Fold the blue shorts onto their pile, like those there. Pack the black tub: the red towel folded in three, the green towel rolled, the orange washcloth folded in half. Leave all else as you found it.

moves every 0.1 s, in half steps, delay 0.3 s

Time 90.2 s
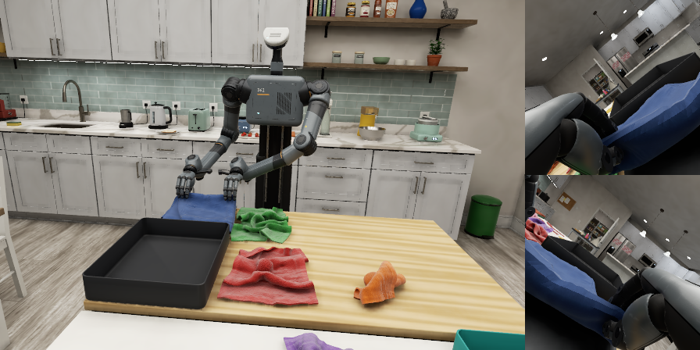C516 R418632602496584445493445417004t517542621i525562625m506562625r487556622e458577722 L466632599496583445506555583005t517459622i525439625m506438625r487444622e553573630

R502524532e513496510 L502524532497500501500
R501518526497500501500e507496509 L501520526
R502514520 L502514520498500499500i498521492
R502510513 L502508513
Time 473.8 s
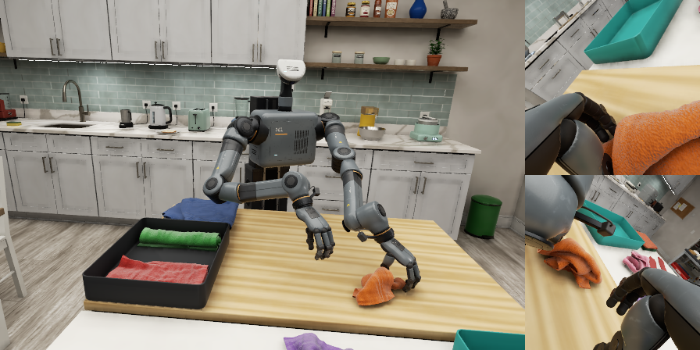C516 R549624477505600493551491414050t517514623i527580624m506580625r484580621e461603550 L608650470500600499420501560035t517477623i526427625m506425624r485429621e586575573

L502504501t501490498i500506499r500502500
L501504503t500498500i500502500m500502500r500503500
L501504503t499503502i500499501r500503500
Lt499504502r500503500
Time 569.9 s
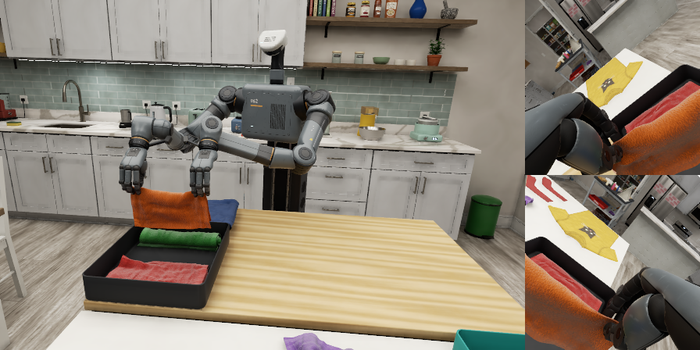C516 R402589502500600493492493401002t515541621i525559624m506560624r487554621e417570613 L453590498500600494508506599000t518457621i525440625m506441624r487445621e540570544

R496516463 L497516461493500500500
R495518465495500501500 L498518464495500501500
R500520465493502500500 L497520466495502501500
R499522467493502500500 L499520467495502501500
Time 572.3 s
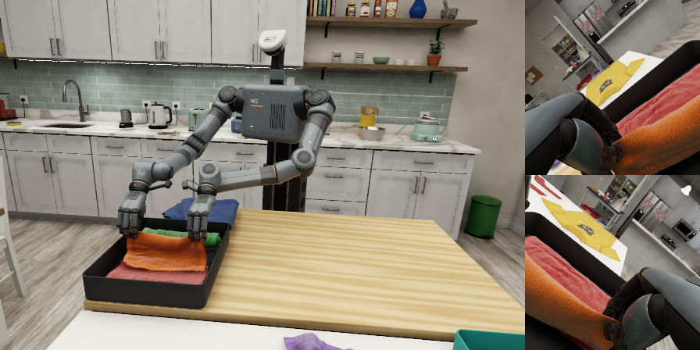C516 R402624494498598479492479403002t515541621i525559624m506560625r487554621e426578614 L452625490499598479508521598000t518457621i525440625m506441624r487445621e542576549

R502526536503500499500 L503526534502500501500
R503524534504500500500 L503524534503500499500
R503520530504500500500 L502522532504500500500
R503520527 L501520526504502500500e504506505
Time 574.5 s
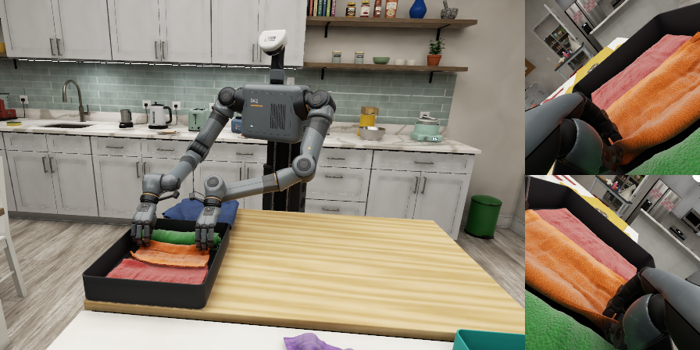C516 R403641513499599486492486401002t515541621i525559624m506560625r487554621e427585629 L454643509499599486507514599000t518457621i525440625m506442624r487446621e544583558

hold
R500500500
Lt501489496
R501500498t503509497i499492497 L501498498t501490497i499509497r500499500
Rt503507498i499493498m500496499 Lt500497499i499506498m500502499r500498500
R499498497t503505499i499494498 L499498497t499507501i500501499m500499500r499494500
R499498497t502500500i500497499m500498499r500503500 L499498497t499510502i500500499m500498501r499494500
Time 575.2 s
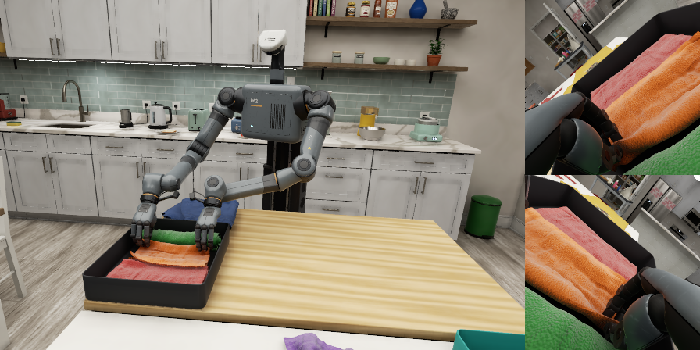C516 R403642513499599486492486401002t515541621i525559624m506560625r487554621e427585629 L454643509499599486507514599000t518457622i525440625m506442624r487446621e544583557

R499498497t502493502i500502500m500502500r499507500 L499498497t499512501i500497500m500495500r499493500
R499498497t501491502i500503500m500503500r499508500 L499498497t500508501m500496500
R500496496t501490501i500505500m500505500r499507500 L499496497t500506500i500496501m500496500r500496500
Ri500504500r500505500 L499496497t500502500
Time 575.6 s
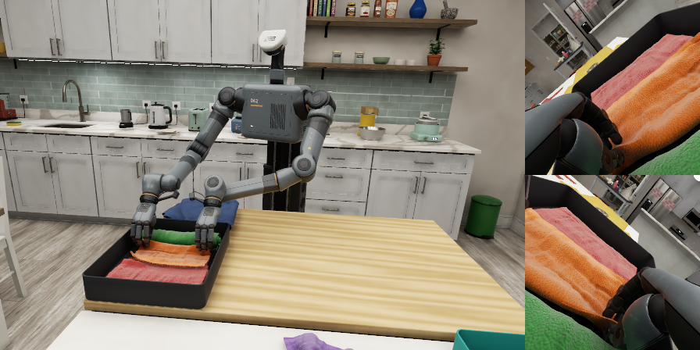C516 R403641512499599486492486401006t516538623i525560625m506560625r487557621e427585628 L454643508499599486508514599010t517466623i525440624m506439625r486439621e544583557

R500496496t500496500i500504500m500503500r500504500 L500496496t500503500i500496500m500496500r500496500
R500496496t500497500i500503500m500503500r500503500 L500494496
R500494496t500496500i500504500m500504500r500504500 L500494496t500504500i500496500m500496500r500496500
R500494496 L502494497
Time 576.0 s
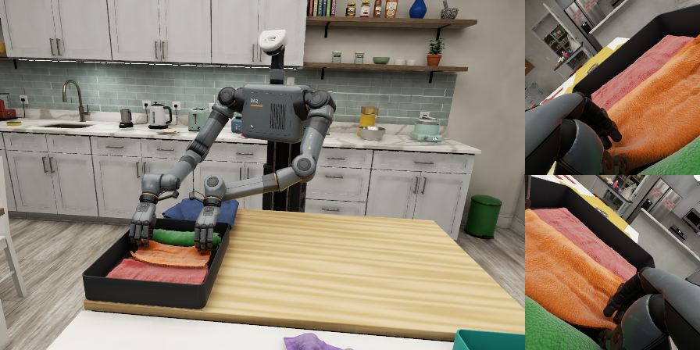C516 R403641511499599486492486401020t517528624i525565625m506565625r486565621e427584627 L454642507499599486508514599020t517472623i525435625m506435624r486435621e544582557

R499482497t500496500i500504500m500503500r500504500 L501482498501500498500t500504500i500496500m500497500r500497500
R500464500m500502500 L500464500
R499448502503500499500t500497500i500503500m500503500r500503500 L499450502503500499500t500503500i500497500m500497500r500497500
R500442500505500499500m500502500 L501444503504500500500m500498500e507492483
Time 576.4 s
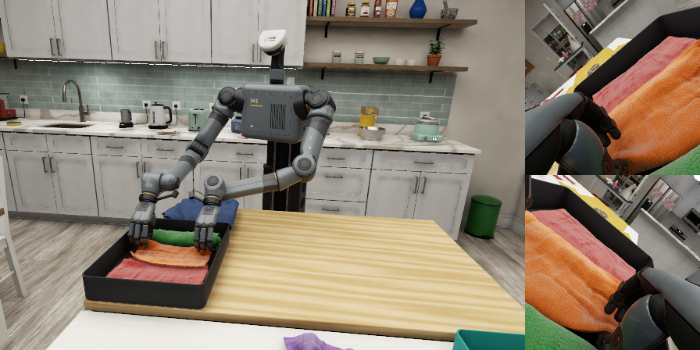C516 R403639511499599486492486401028t517525624i526569625m506569625r485569621e427584627 L454640507499599487508513599028t517475623i526431625m506431624r485431621e544582556

R500442500t500498500m500502500 L501442503504500500500t500502500m500498500r500498500
R500444500504500500500i500501500r500501500 L500444500505500499500i500499500
R502446501507500500500i500501500m500501500r500501500 L500446500505500499500t500502500i500498500m500499500r500499500
R500444500507500500500t500499500i500501500m500501500r500501500 L499444502505500499500m500499500
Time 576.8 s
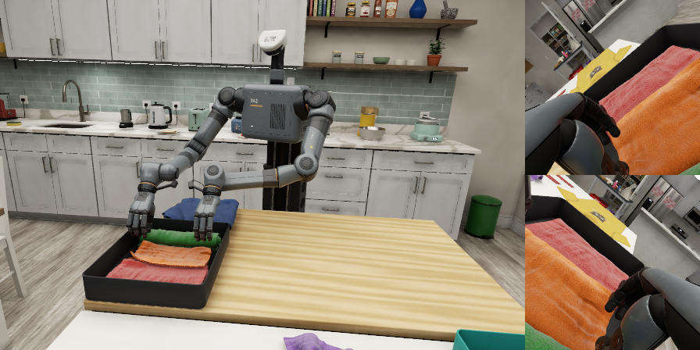C516 R403627511499599489492488401034t517522624i526572625m506572625r485572621e424583628 L454628507499599489508511599034t516478623i526428625m506428624r485428621e546581554

R500444500507500500500t500498500i500502500m500502500r500502500 L501446503507500500500i500498500m500498500r500498500
R500444500507500500500 L500446500507500500500i500499500
R500448500507500500500t500498500 L500450500507500500500t500501500i500499500
R500454500507500500500i500501500r500501500 L499452502507500500500e492486486
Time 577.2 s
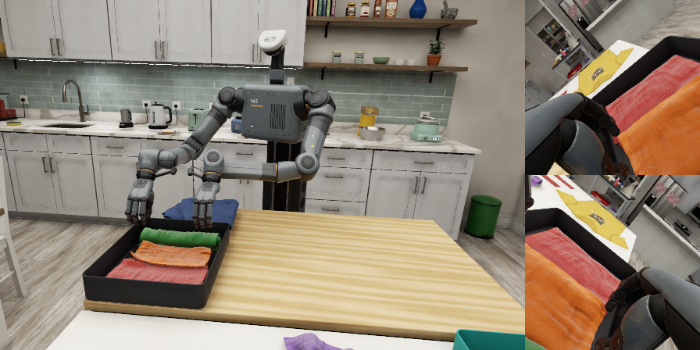C516 R403615511499600493492493401036t517521624i526573625m506573625r485573621e421580626 L454616507500600494508506599037t516480623i526426625m506427624r485427621e545579552

R500464500507500500500m500501500 L500462500507500500500t500502500i500499500m500499500r500499500
R500472500505500499500 L500472500505500499500
R500484500 L500484500
hold
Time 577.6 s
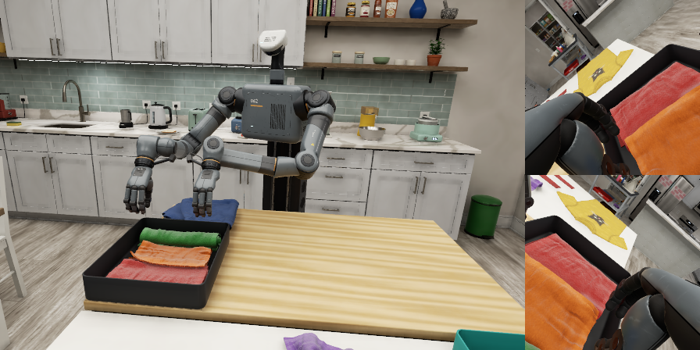C516 R403605512500600498492498400039t517519624i526575625m506575625r485575621e418576623 L454607507500600499508501600039t516481623i526425625m506425624r485425621e544577549

R500498500
hold
hold
R505496512503502499500t500498500i500502500m500502500r500502500 L508494507503502499500t501502500i500498500m500498500r500498500
R508492526504504500500t500497500r500503500 L515490514i500497500m500497500r500497500
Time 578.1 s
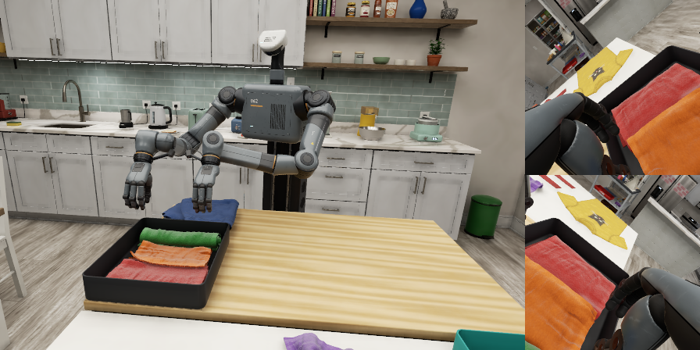C516 R403603512500600500492500400040t517519624i526575625m506575625r485575621e418576622 L454605508500600500508500600041t516482623i526425625m506425625r485425621e543576549

R512486539504506500500t500495500i500505500m500504500r500505500 L522486518505506499500t500504500i500496500m500496500r500496500
R516482549505508499500t500498500i500502500m500502500r500502500 L526484522505508499500t500502500i500498500m500498500r500498500
R515482550506508497500t500495500i501505500m500505500r500505500 L527482525505508499500t500506500i500495500m500495500r500495500
R515484550508506498500t500498500i500502500m500502500r500502500 L527484525508506498500t500502500i500498500m500498500r500498500
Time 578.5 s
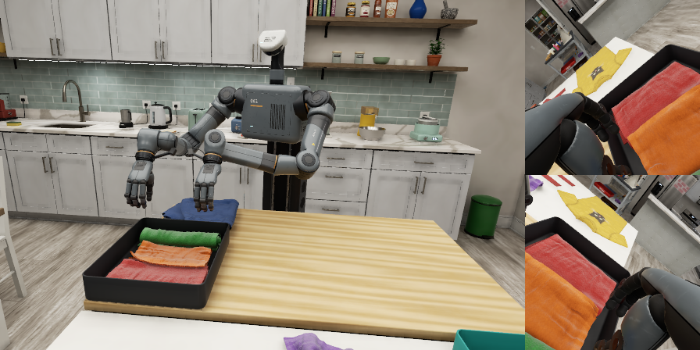C516 R404602515500600502490502401044t517517624i526576625m506577625r485577621e418576624 L456603509501600501510498600044t517483623i526423625m506423625r485423621e544577549

R515484550508506498500t500493500i501506500m500506500r499506500 L525484524508508498500t500507500i501494500m500494500r499494500
R515484550508508498500t500498500i500502500m500502500r500501500 L526482522506508497500t500502500i500498500m500498500r500498500
R515484550507508500500t500493500i501506500m500506500r499506500 L528482523506508497500t500507500i501493500m500494500r499493500
R517484550507508500500t500498500i500502500m500502500r500502500 L528484523508508498500t500502500i500498500m500498500r500498500
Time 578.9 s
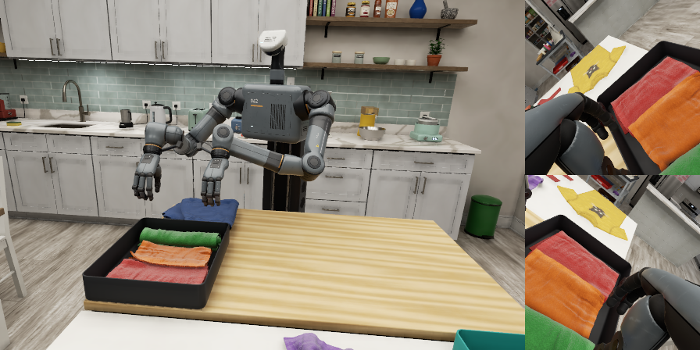C516 R408598527502600507484507402054t517512624i527582625m506582625r484582621e417579633 L462599515502600507516493598054t517488623i527418625m506418625r484418621e550579550

R517482550508508498500t500493500i501507500m500507500r499507500 L528482523507508500500t500507500i501494500m500493500r499494500e521502500
R515482550508508498500t500498500i500502500m500502500r500502500 L528484523505508499500t500502500i500498500m500498500r500498500e519502499
R515484550508508498500t500493500i501507500m500507500r499507500 L528484523506506497500t500507500i501493500m500493500r499493500e516504500
R515484550508506498500t500497500i500502500m500502500r500503500 L525484524508506498500t500502500i500498500m500498500r500498500
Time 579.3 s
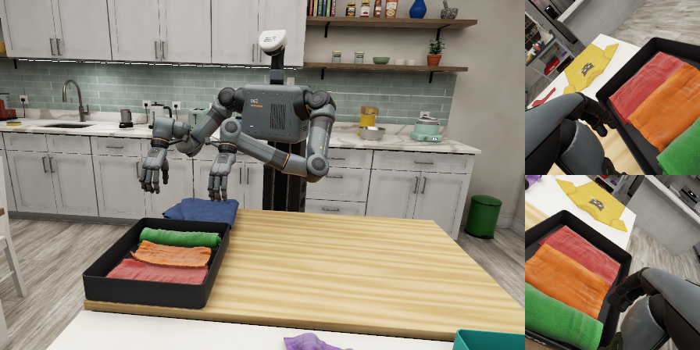C516 R411595538504599511478512403064t517507624i527587625m506587625r484587621e417580639 L468595520503599512522488597065t517494624i527413625m506413625r484413621e554580551

R514482548505506499500t500492500i501507500m500507500r499507500 L526482522508508498500t500507500i501493500m500493500r499493500
R516484549505508499500t500497500i500503500m500503500r500503500 L528482523506508497500t500503500i500498500m500497500r500497500
R515484550508508498500t500493500i501507500m500508500r499507500 L527482525506508497500t500508500i501493500m500492500r499493500
R515484550508508498500t501497500i500503500m500504500r500503500 L527484525508508498500t500503500i500497500m500497500r500497500
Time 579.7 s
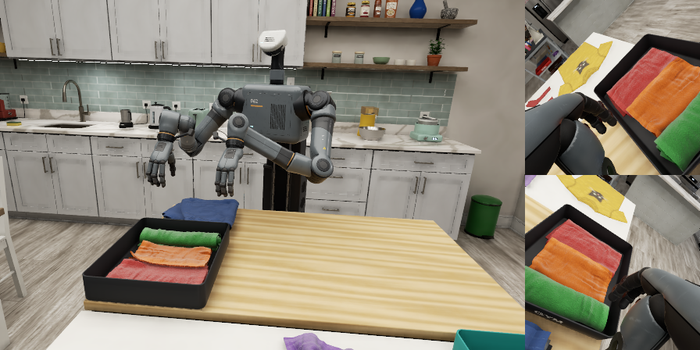C516 R414591549505599516473516405076t516500624i528593625m506593625r483593621e418581645 L474592525505599516527483595076t517499624i528407625m506407625r483407621e558582551

R515482550508508498500t501493499i501507500m500508500r499507500 L526484522507508500500t500507499i500496500m500493500r499493500e528486484
R516482549508508498500t500497500i500503500m500504500r500504500 L526484522505508499500t500503500i500497500m500497500r500496500e540468463
R514486543507506500500t500494499i501506499m500506500r499506499 L526484520505506499500t501506499i501494499m500494500r499494500e538466462
R513488538505506499500t500498500i500502500m500502500r500502499 L523486516505506499500t501501500i500497500m500498500r500498500e528472472
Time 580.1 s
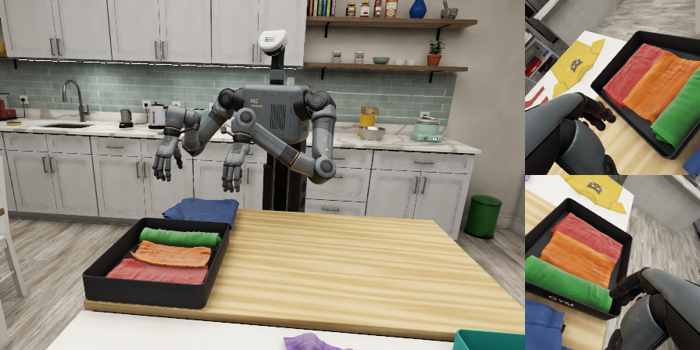C516 R417588560508598520467521408090t517494624i528600625m506600625r483600622e419582651 L480588531507598521532478592089t516506624i528401625m506400625r483400621e562581551

R508490530505504499500t500496499i500503499m500504499r500504500e494494518 L515488514505504499500t500503499i500496499m500496500r500496500e520480482
R504492521e486488515 L510492511t500502499e511488490
R501496510r500502500e490490508 L504496505503502499500e505494496
R501500503
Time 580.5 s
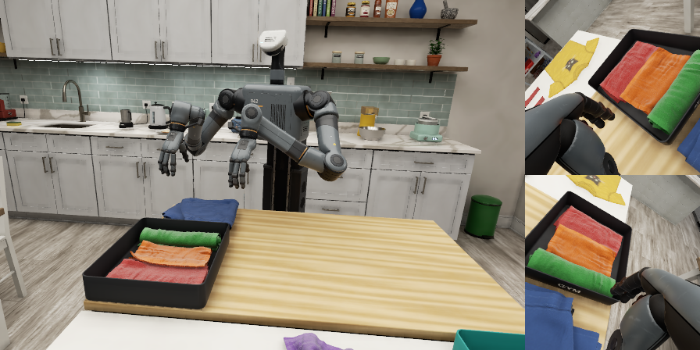C516 R420585569510597523463525410096t517489622i529605624m506605625r482605621e420582655 L485585534509597523536475590096t517511623i529396624m506395625r482395621e569575545

L501500498500500500500
hold
R500500500500502500500
hold
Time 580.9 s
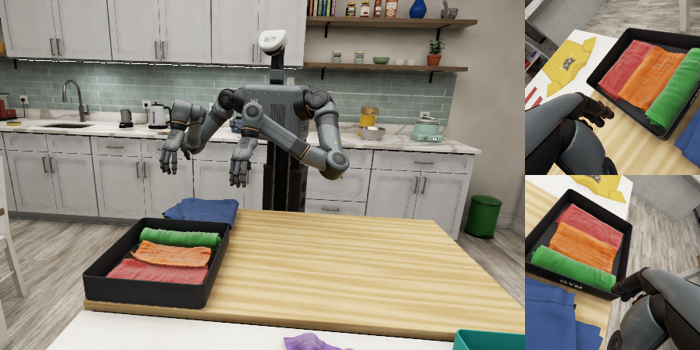C516 R420585570510597524463526411096t517487622i529606623m506607624r482607621e418581656 L485585535510596524537474589096t517513622i529394623m506394625r482393621e570575544

hold
hold
hold
hold
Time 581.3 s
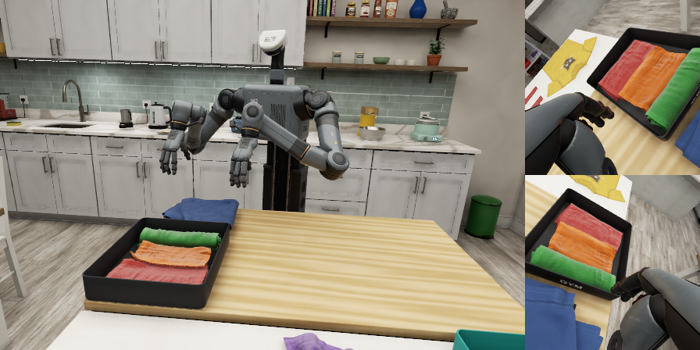C516 R420585570510597524463526411096t517487622i529606623m506607624r482607621e418581656 L485585535510597524537474589096t517512622i529394623m506394625r482393621e570575544

hold
hold
hold
hold
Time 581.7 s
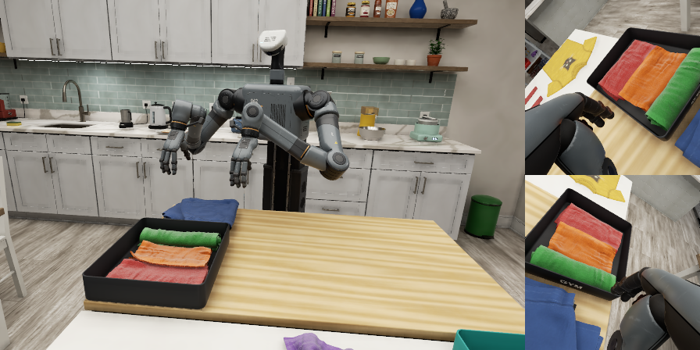C516 R420585570510597524463526411096t517487622i529606623m506607624r482607621e418581656 L485585535510597524537474589096t517512622i529394623m506394625r482393621e570575544

hold
hold
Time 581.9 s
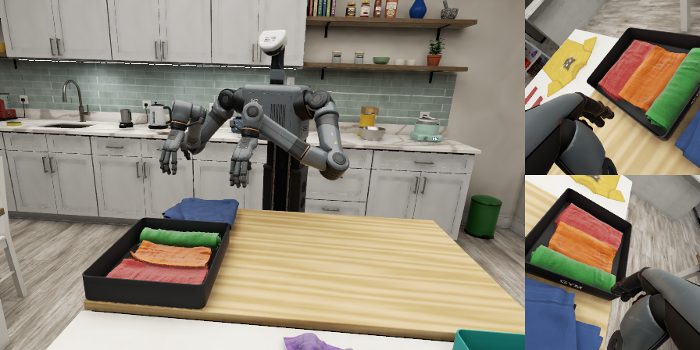C516 R420585570510597524463526411096t517487622i529606623m506607624r482607621e418581656 L485585535510597524537474589096t517512622i529394623m506394625r482393621e570575544

hold
hold
hold
hold
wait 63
done
